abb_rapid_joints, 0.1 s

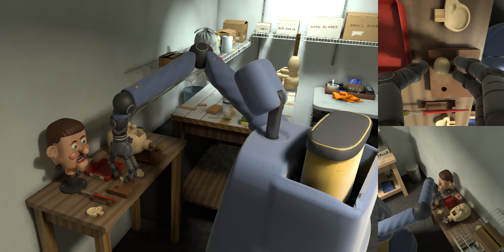R joints 120 13 -114 107 -65 23 -10, 687 61 46, -1 0 -100, -98 -21 1, 47, tips 0 -35 177, 15 34 178, -15 34 178. Torso joints 459. Base. Camera -248 813 813, 55 -73 -41, -79 -61 3
MoveAbsJ [120.1,13.2,-114.5,106.9,-65.3,23.2,-9.9], vmax, fine, tool0;
g_MoveTo 46.6;
Set_thumb [0.0,-35.5,176.6];
Set_index [15.2,33.7,177.9];
Set_middle [-15.2,33.6,177.9];
Set_torso [458.8];
Set_base [0.0,0.0,0.0];

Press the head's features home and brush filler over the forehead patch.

MoveAbsJ [120.0,13.2,-114.4,107.0,-65.2,23.0,-9.8], vmax, fine, tool0;
g_MoveTo 46.7;
Set_thumb [0.0,-35.6,176.5];
Set_index [15.2,34.2,177.8];
Set_middle [-15.2,33.7,177.9];
